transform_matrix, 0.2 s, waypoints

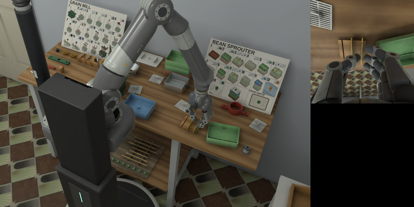R 423 -286 67, 0 -4 -100, 0 -100 4, 9, tips 0 -17 176, 30 15 178, 0 15 178, -30 15 178. Base. Camera -669 -621 1282, 63 33 -70, 48 -87 2
matrix: 1.000 -0.001 -0.004 0.423 -0.001 -0.999 -0.043 -0.286 -0.004 0.043 -0.999 0.067; gripper: 0.009; thumb: 0.000 -0.017 0.176; index: 0.030 0.015 0.178; middle: 0.000 0.015 0.178; ring: -0.030 0.015 0.178
base: 0.000 0.000 0.000

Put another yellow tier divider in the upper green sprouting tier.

matrix: 1.000 0.000 -0.003 0.424 0.000 -0.999 -0.048 -0.285 -0.003 0.048 -0.999 0.063
